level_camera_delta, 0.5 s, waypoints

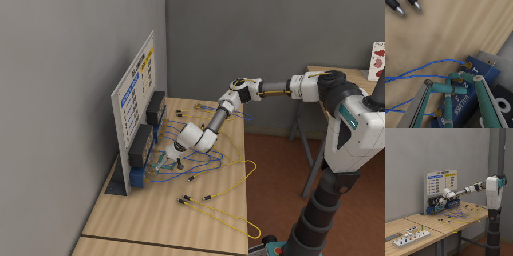R -128 1002 959, -49 87 8, -85 -50 15, 24, tips 0 41 169, 6 1 198, -7 2 198. Base. Camera 1052, 2 61 79, 100 -3 0

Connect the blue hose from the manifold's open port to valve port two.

R492501501500500500520t500500500i471498488m529497488 B500500500
